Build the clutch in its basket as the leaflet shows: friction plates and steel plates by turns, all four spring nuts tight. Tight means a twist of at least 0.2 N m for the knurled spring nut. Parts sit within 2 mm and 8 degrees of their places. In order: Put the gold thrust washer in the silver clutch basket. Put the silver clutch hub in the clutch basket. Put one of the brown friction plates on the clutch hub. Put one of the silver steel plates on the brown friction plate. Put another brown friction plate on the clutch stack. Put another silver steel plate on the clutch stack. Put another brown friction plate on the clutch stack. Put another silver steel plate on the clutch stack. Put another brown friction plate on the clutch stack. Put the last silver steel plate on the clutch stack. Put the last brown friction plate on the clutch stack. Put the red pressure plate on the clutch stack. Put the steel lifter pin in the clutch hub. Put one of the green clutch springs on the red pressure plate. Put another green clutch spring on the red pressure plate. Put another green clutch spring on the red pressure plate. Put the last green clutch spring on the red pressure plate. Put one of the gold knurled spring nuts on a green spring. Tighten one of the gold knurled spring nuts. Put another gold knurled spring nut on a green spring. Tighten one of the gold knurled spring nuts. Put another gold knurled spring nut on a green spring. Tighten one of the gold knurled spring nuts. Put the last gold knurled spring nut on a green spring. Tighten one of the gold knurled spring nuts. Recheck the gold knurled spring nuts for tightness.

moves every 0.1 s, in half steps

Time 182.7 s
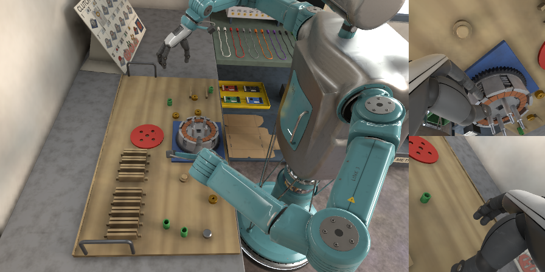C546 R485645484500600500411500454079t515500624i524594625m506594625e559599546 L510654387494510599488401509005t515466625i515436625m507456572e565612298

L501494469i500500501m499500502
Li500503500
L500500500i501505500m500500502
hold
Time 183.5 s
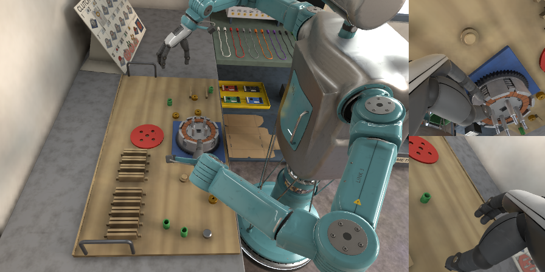C546 R485645484500600500411500454077t536510626i524603623m506601626e559599546 L510654385495510599488401509004t515467625i516440626m507456574e568611296

Rt550571468i503541477m499543488
Rt516579454i502534477m498544478
Rt487561460i501520483m498529481
Rt479534478i500507492m499513489
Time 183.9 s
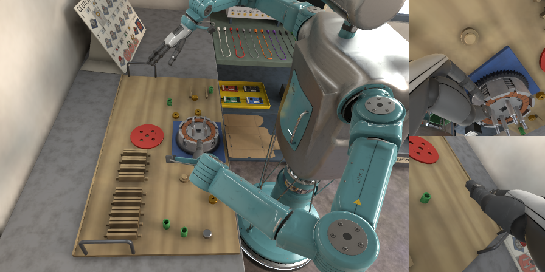C546 R485645484500600500411500454035t565597578i527642599m505651605e559599546 L510654385495510599488401509004t515467625i516440626m507456574e568611296

Rt487512493i500500499m500502498
Rt496498505i501496504m500475517
Rt494489513i502484513m500419517
Rt486482517i503479515m501394477
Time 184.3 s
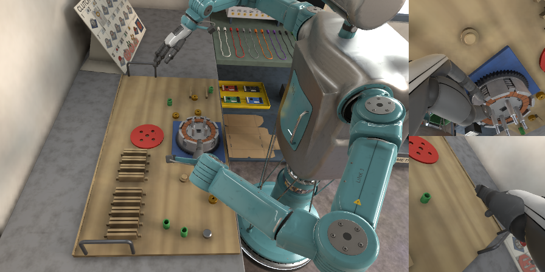C546 R485645484500600500411500454001t554596585i528628612m504595626e559599546 L510654385495510599488401509004t515467625i516440626m507456574e568611296

Rt478481513i502479513m501422441
Rt482487507i501488506
Ri500495501m500497475
Rt497497500i500496501m500500493
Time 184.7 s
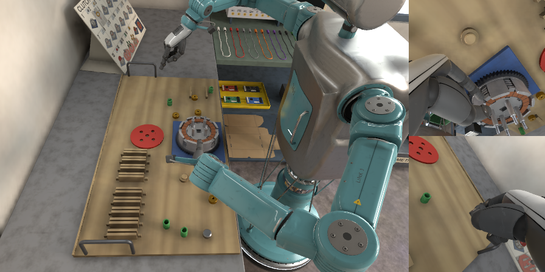C546 R485645484500600500411500454000t533580595i528607624m505540566e559599546 L510654385495510599488401509004t515467625i516440626m507456574e568611296

Rt499498501i500502498
R502500496500498500500t500499500i500504498 L499492498
R507500487498492501500t500499500i501505497 L501476494
R514500473497484503500i501504497 L500458487498502501500
